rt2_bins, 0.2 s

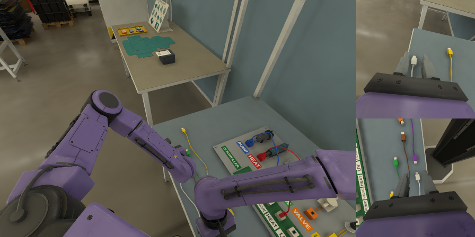R 211 -53 97, -29 -36 -89, -78 63 0, 36. L 470 273 46, 54 67 -50, 78 -63 0, 34. Base. Camera 122 36 691, 61 30 -73, 45 -89 0

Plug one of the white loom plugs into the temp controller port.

0 128 128 128 128 128 128 158 130 131 117 128 128 127 177 128 128 128
